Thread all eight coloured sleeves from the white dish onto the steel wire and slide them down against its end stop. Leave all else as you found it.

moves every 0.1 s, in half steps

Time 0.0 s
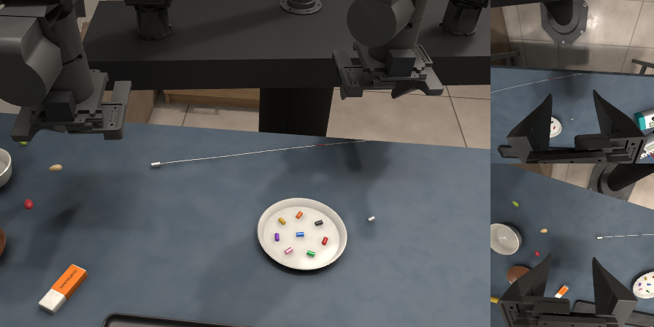C544 R446607377502600498600498507075 L545607398499600498600501503075

L500500500500500500469
L498506501500514500500
L494516502502534499500
L490526503499564498500
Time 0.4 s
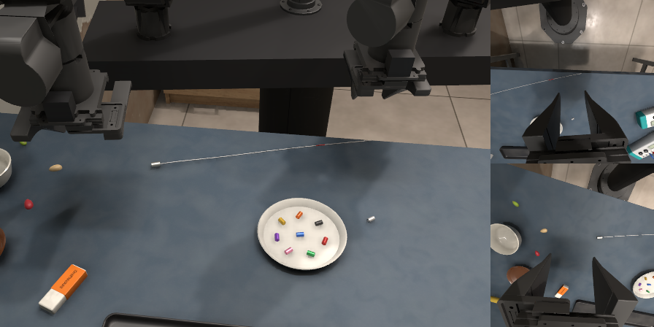C544 R446607377502600498600498507075 L545607399499600498600501498044

L484536500499596498500
L479546496499622498500
L477550488497638500500
L475550479497646502500
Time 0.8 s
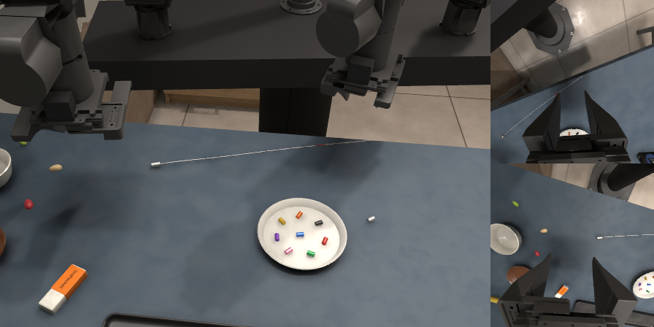C544 R446607377502600498600498507075 L543612401501600501587500451044

L474552474497648502500
L477560475498642504500
L480570478501632502500
L485576481503610500500
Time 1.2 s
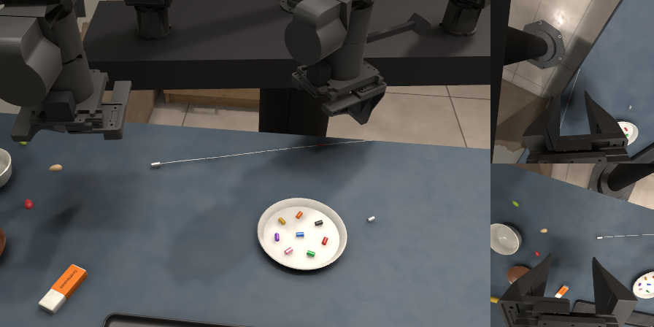C544 R446607377502600498600498507075 L541617400501600501549500413044

L491580489503586498500
L496574495503560498500
L498556494502540499500
hold
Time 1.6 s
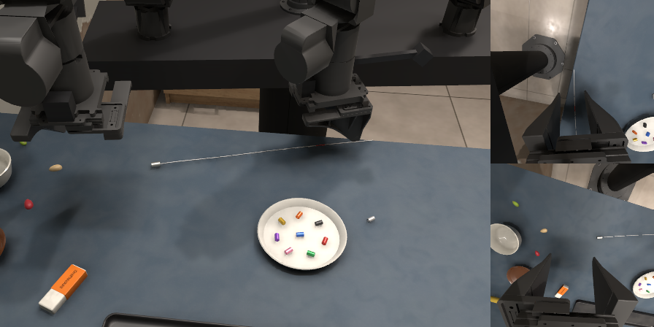C544 R446607377502600498600498507075 L541625400502600502519502402044

hold
L495522497
hold
L498522501502506499469
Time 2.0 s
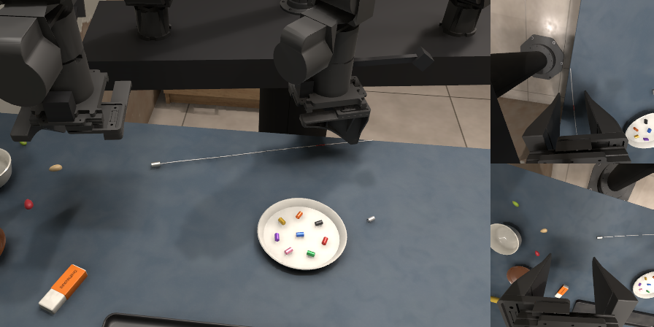C544 R446607377502600498600498507075 L540626398501600501514501401044

L496522501
L489524496500508500500
L484530493
L478538492498510501500
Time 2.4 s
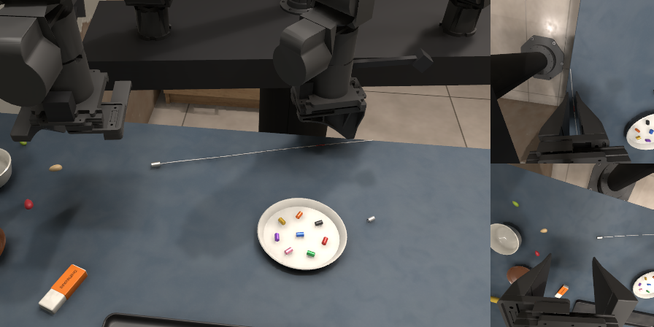C544 R446607377502600498600498507075 L540627399502600502513502401013

L479544493498510501500
L483548495498510501500
L489546496500508500500
L496544501
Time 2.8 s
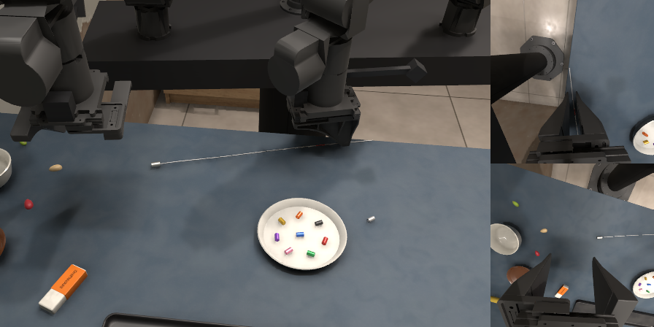C544 R446607377502600498600498507075 L539630398502600502511501401013

L500540503
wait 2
L501534504502506499487
L501532504
hold
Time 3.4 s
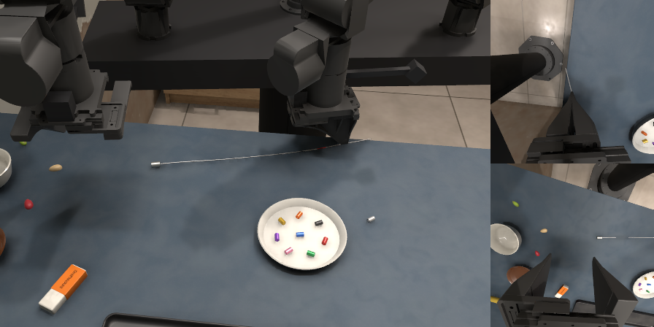C544 R446607377502600498600498507075 L538630398502600501511501401000

hold
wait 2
R518508513511516491460 L503500500499506496500
R544516526525534483460 L501470492493508495500
R578520537539558472468 L498434478482514494500
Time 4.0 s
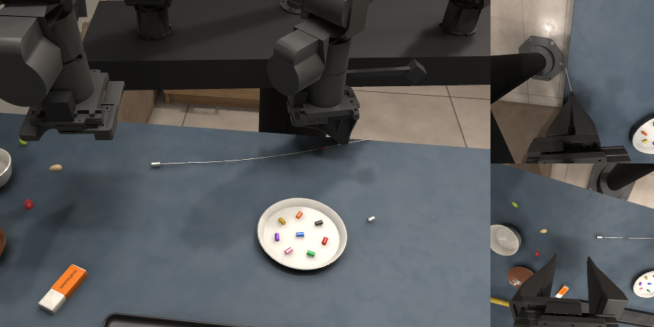C544 R447607377503600499600497503045 L539630398502600501510500401000

R615520544552580463500 L491402463468522492500
R642510543563596457500 L484382448454526491500
R664492538569604455500 L480374437446530490500
R679472528576608454500 L480382434442530488500
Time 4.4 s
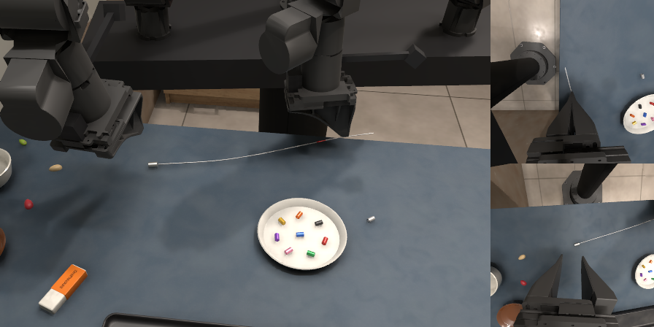C544 R461611382521596516593485468035 L537622395505599488502488401000

R686456518582608455500 L486398437442528485500
R686444505589608457500 L492410442444526481500
R681434493594604461500 L493412447444524478500
R674428484601600463500 L494410451444524478500
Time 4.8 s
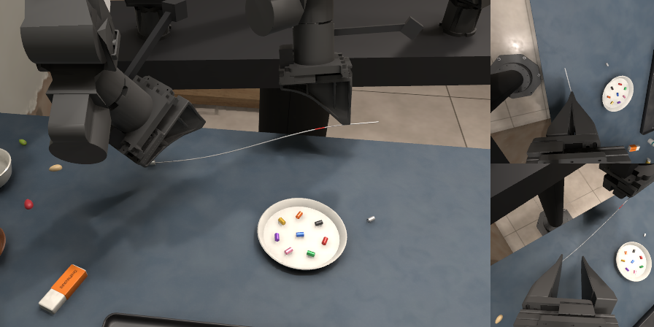C544 R484607384549582530567487426035 L535612389510594467488468406000

R665426476608596465500 L496408457444522478500
R655434473616592469500 L497402461444520478500
R642448476620584471500 L495398465444518478500
R622470482609570477500 L493402469447516481500
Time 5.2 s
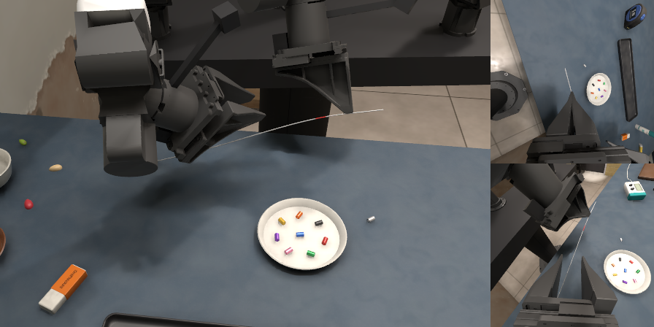C544 R506598382573558536534516407035 L535603385515584447475451416000

R596492492595554481500 L494410474455512485500
R565506492568538486500 L497428480464508490500
hold
R520510484
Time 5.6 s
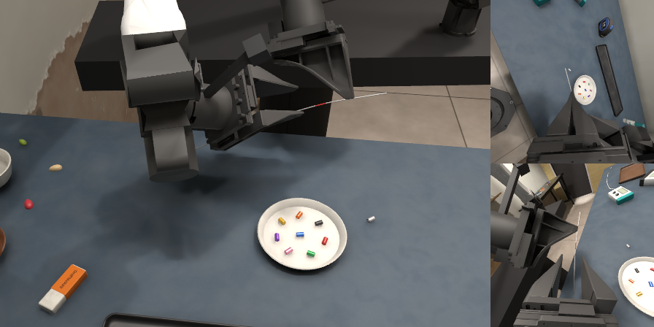C544 R517596382583539539518547414035 L534595383518574435468441426000

hold
hold
hold
hold
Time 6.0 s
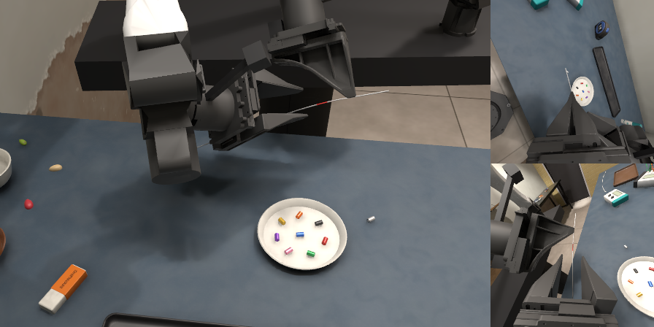C544 R518595381585537537516550415035 L534595382518572433467440427000

hold
hold
hold
hold
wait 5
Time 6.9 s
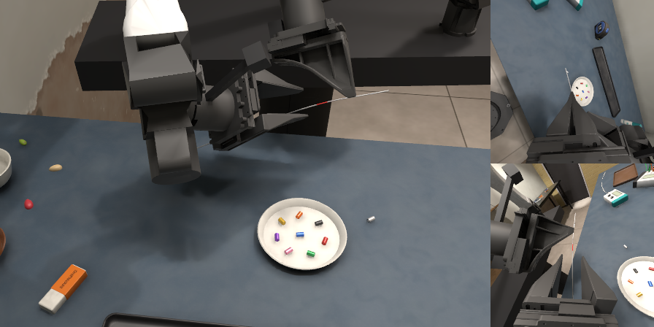C544 R518595381585537537515550415035 L534594382518572433467440427000

hold
hold
hold
hold
hold
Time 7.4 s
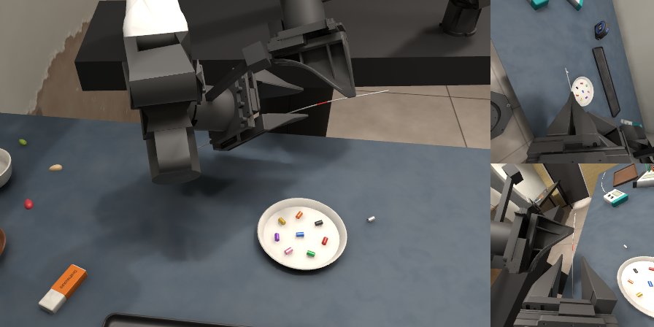C544 R518595381585537537515550415035 L534594382518572433467440427000

R507518502498498501500
R512520506490494503500
R519522511485490507500
R525524516481488508500
R525522518482490509500
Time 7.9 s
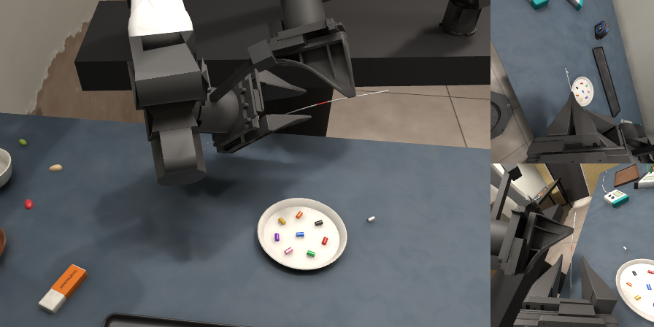C544 R520596381584539538518546413035 L534594382518572433467440427000

R521516517483492508500
hold
hold
hold
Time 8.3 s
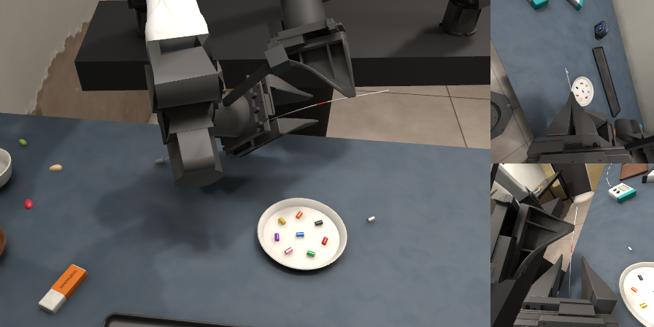C544 R523599384582542539519545413035 L534594382518572433467440427000

hold
hold
R501488502491498502466
hold
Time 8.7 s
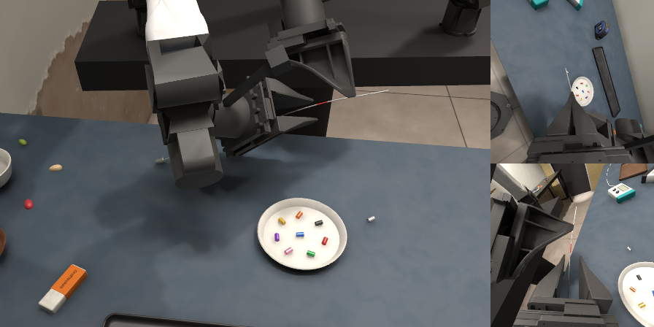C544 R523600383582542539519544412015 L534594382518572433467440427000

hold
hold
hold
hold
L499474498491504502520
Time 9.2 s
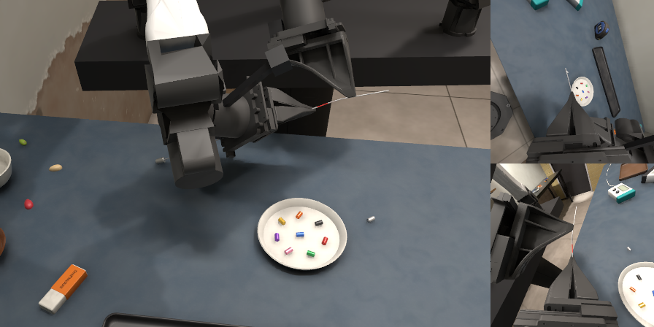C544 R523600383582542539519544412000 L534594382518572433467440427000

hold
hold
L499474498
hold
hold
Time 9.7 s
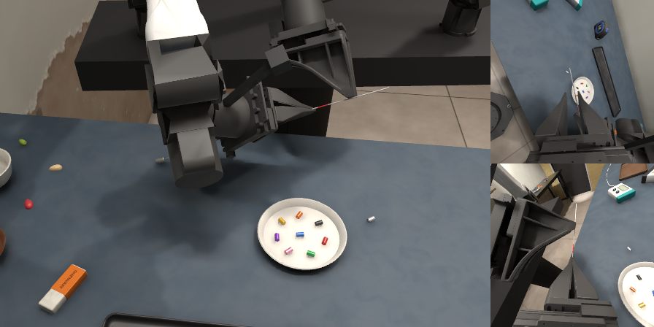C544 R523600383582542539519544412000 L534595382518572433466440427020

R484494490498506504500 L487490500500476526500
R466502476506514508500 L477506500508448548500
R441518465516522513500 L467526488510420574500
R422534460525528518500 L459556474514404588500
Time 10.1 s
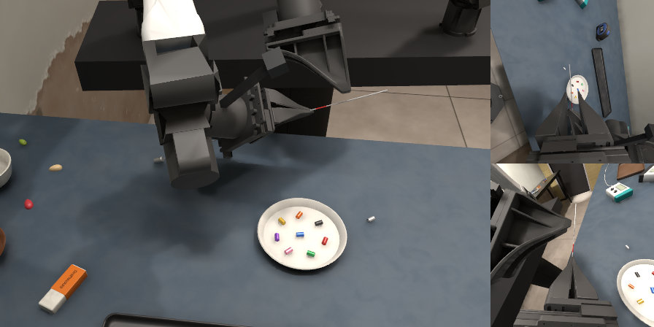C544 R520600381583542537516546412000 L530592380515573434486435425020

R406548460533530522500 L474594464521394591500
R403560468539530523500 L482614458526388590480
R404566479543528522500 L476616450527386591500
R406568485545528521500 L464608442525386595500
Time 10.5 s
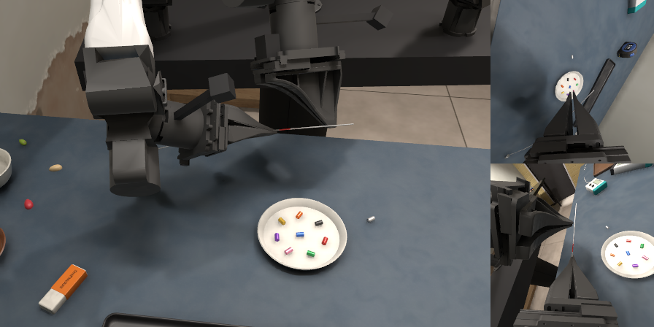C544 R506604373585544527498554416000 L527602371511582444548447430000

R404562489543528519500 L454602429520386599500
R404554492544528516500 L448598419520388599500
R403552498544528516500 L450596422517404586500
R406554504545528515500 L452590433513424571500
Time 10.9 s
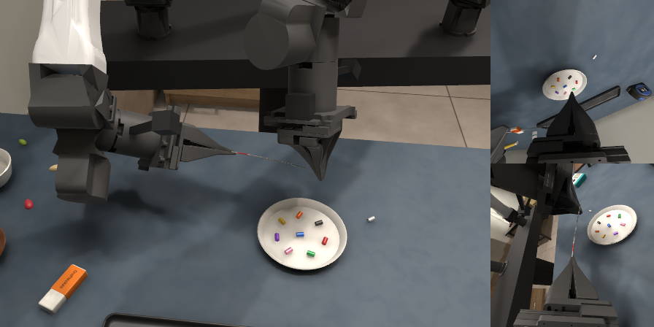C544 R492609369586546520483564425000 L524614358500588453591481465000

R412552509543526512500 L458570457510450551500
R424548514542522510500 L463544476506470533500
R440544517537518508500
R455538521533512507500
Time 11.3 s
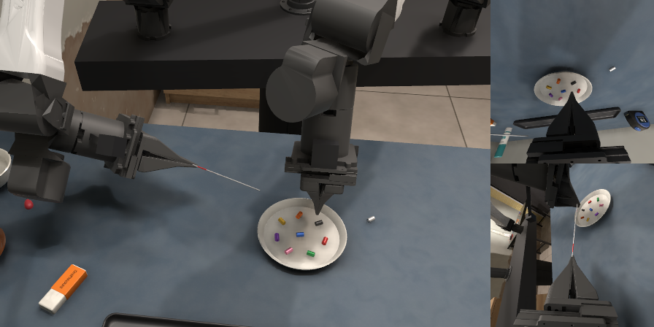C544 R480613367587548514471571436000 L522622354495590457599497484000

R473532521
R486526521522504502500
R496516514514502502500
R499504506506500501500
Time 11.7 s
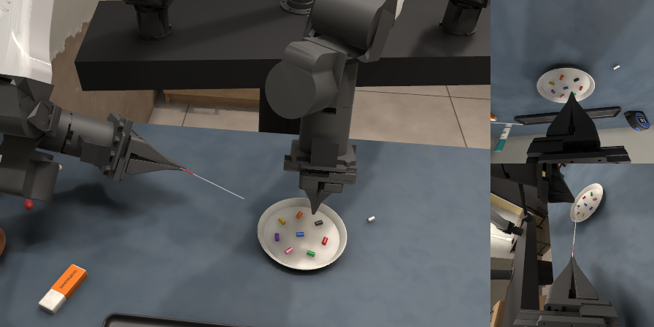C544 R477614367587548513468573440000 L521621353494590456599499485000

R501502504503500500500
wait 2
L475522494
L472536497
L475554504502500503500
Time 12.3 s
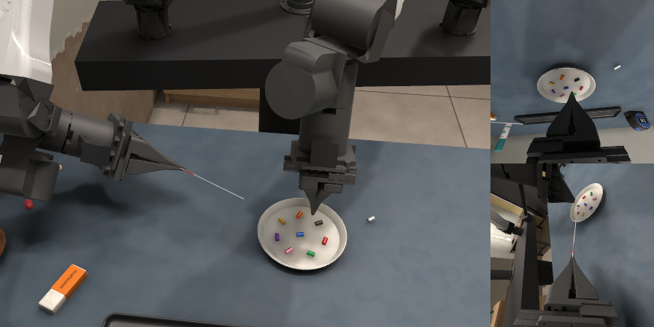C544 R477614367587548513468573440000 L521622353494589456599500485000

L480574511506500501500
L486580514
L491580515
L494572512
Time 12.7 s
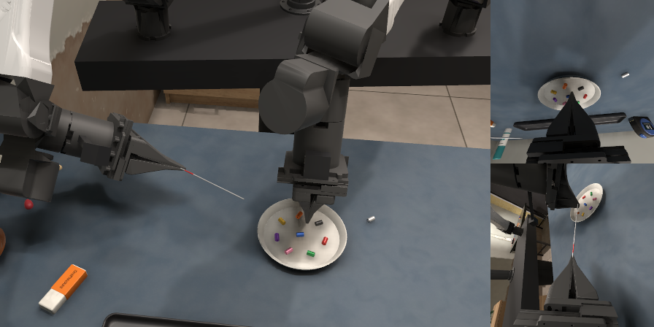C544 R477614367587548513468573440000 L520627354494590457599499485000

L492562509
L489554506
L491552507
L492536512502500503500
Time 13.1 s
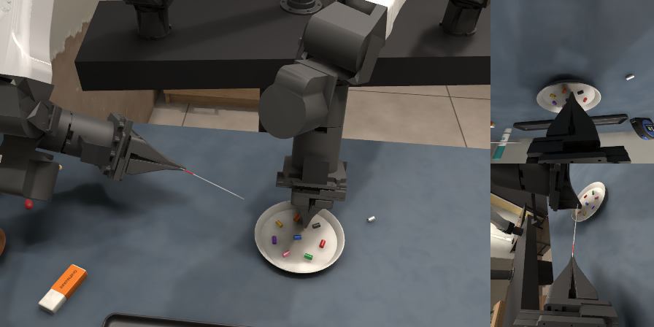C544 R477614367587548513468573440000 L519628353493589455599500485000

L491516515501500504500
L491498517499500506500
L490484523498500507500
L493482533497498505500
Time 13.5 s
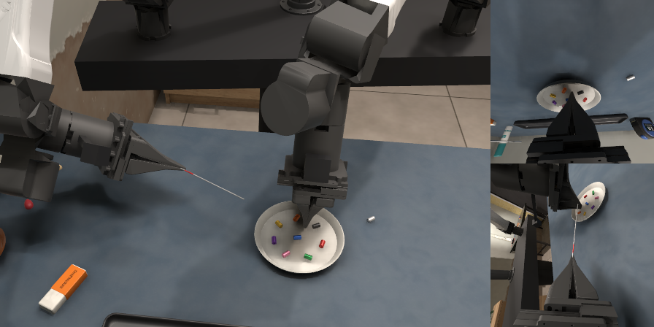C544 R477614367587548513468573440000 L519628354492588454599501485000

L495484545
L498486552
L498488552497498502500
L503488554496496501500
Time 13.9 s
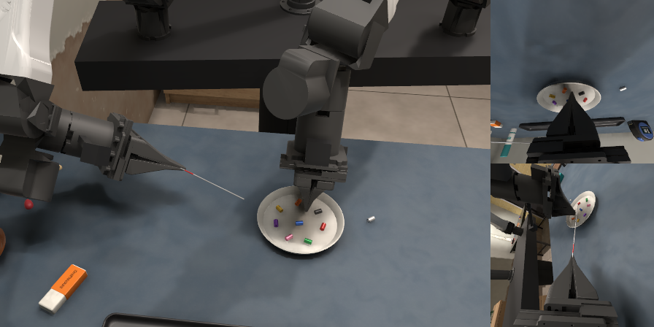C544 R477614367587548513468573440000 L520628361492589455599501484000

L507490556493496501500
L508490561
L507490563
L505492560
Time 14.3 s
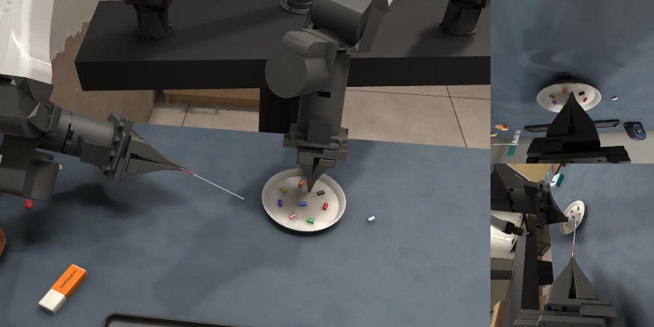C544 R477614367587548513468573440000 L522628371492589454599500484000

L505492555
L504492550
L505492545
L503494539
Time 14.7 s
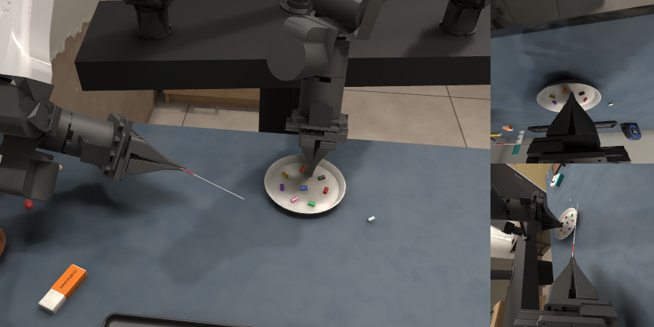C544 R477614367587548513468573440000 L523628378492588454599501484000

L503494533
L503494529
L503494523498496501500
L502494519
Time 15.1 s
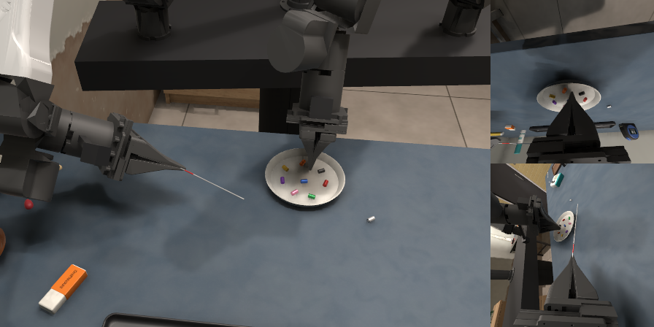C544 R477614367587548513468573440000 L523628381492588453599501485000

hold
hold
hold
L502474512500498500500
L502452512502498499500
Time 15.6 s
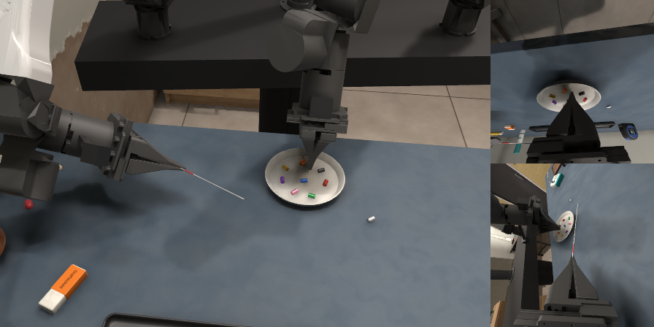C544 R477614367587548513468573440000 L523628381492588453599501486000

L502428512503498498500
L498412510507496497500
L478438495519490495500
L462478482531484493513
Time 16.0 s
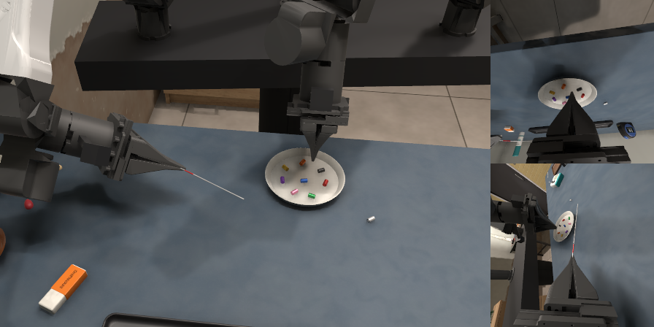C544 R477614367587548513468573440000 L523622382495590456599499486000

L457518478536478494500
R498504504 L468564492542476492500
L499582518544478488500
L511562527538480490500
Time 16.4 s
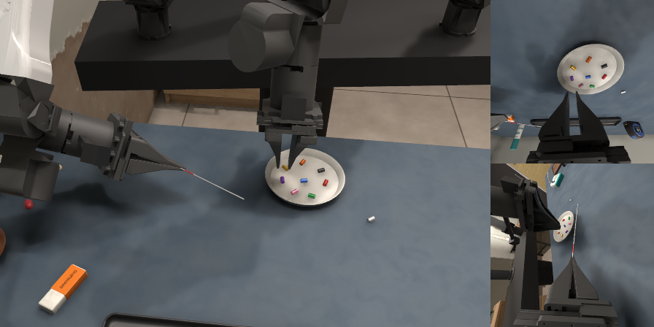C544 R477614367587548513468573440000 L513622373496593462600502494013

L510530522526484494500
L504510515
L502506512513492500500
hold
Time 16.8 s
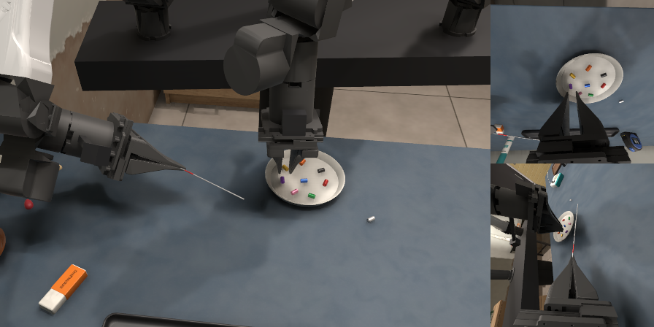C544 R477614367587548513468573440000 L513623374499595468600501499013

hold
hold
R499502506498498501500 L505532503506494498500
R501502507494496499500 L502540496503492500500
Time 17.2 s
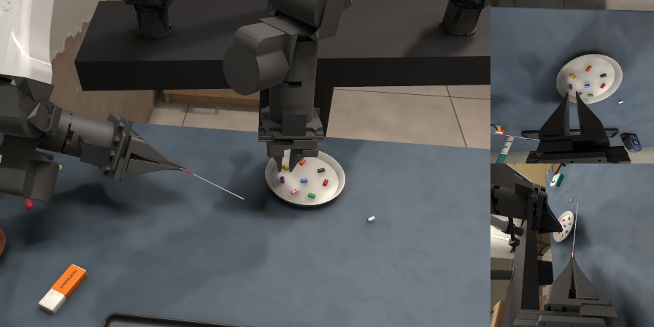C544 R477614367587548513468573440000 L513623375499595470600500499013

R501500507489492499500 L502550490502492499500
R502498509486490498500 L504562486499490498500
R502498509486490498500 L507568487499490496500
R501498507486490498500 L511566488498490494500
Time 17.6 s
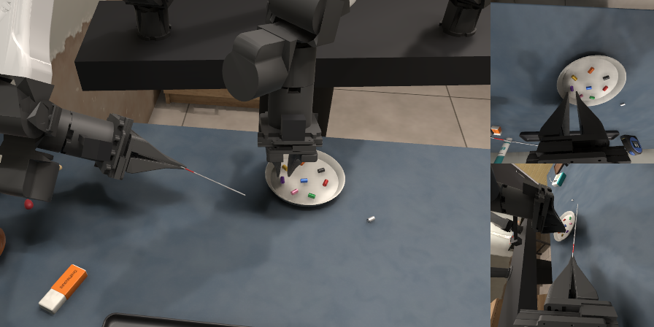C544 R477614368587548513470571436000 L513626374500595469600501501013

hold
R499500506
L511538491
L511536491
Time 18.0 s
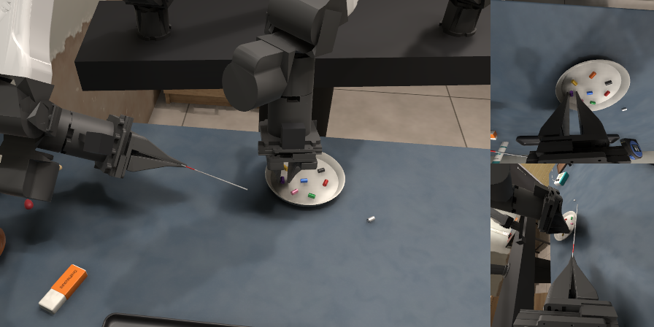C544 R477613368587548513472568432000 L513628374500595469600500502013

hold
hold
L504518492497494500487
L499504493498496501500
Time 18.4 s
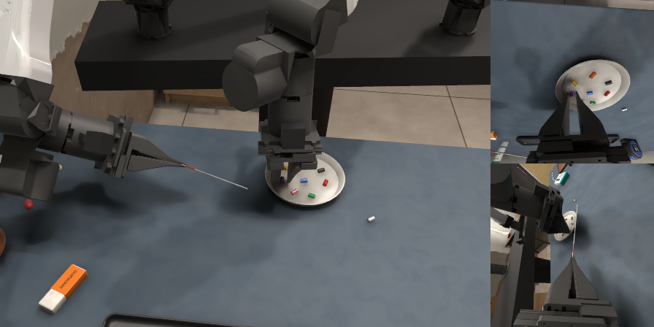C544 R477613368587548513472568432000 L513628374500595469600500502013

L499502493497496502500
hold
L499502493
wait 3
L499478493
L497450490495494504500
L492418471485486510500
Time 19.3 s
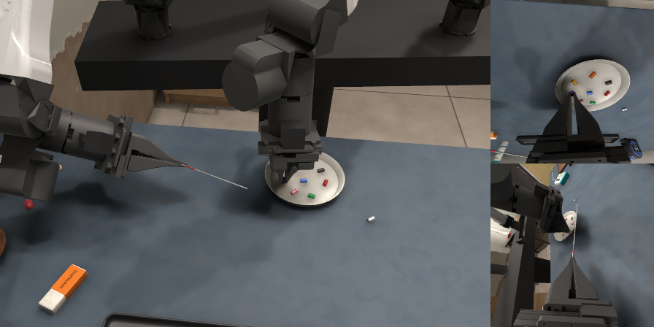C544 R477613368587548513472568432000 L513628374500595469600500502005

L486392447472472520500
L480406421459452532500
L480424398449430546500
L478438379439414562500
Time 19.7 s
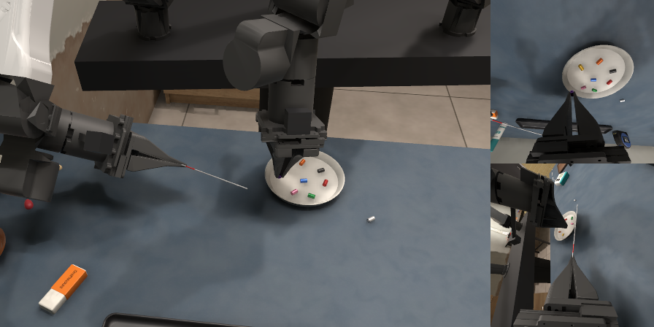C544 R477613368587548513472568432000 L511620369497592461598509515005

L480450370437406571500
L478448374434408578500
L472430382434414581500
L463404402434426581500
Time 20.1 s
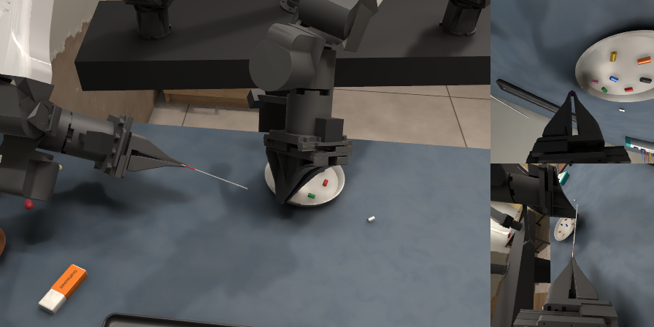C544 R477613368587548513472568432000 L512623358496581441581537545005

L453382422437436578500
L452372443442448575500
L451372465448458567500
L452386482458468554500
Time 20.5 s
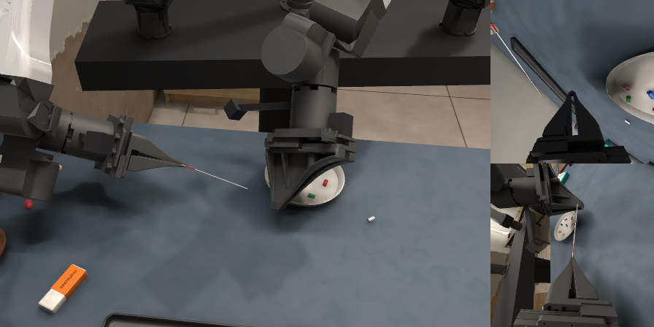C544 R477613368587548513473568432000 L508617352493566425555566552005

L458402493467478542500
L471420493
L485436491
L497458490490490513500
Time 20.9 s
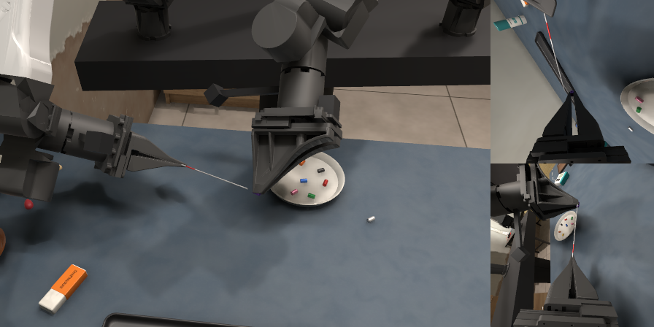C544 R477613368587548513473568432000 L503610353489557419542577549005

L501476492495494509500
L501480492497494505500
hold
L501480494497496505500
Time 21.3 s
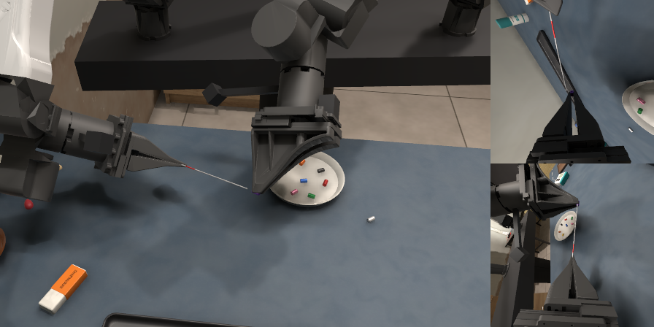C544 R477613368587548513473568432000 L503610352490557418541577549005

hold
hold
L501490494496490498500
L499498493495486494500
L501502492495484491500
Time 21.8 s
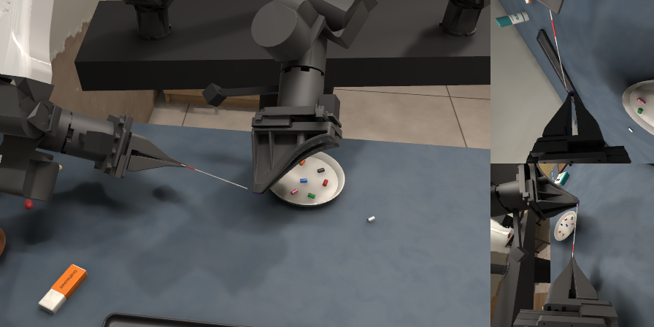C544 R477613368587548513473568432000 L503610352491557418540577549005

L499506493495484491500
hold
hold
hold
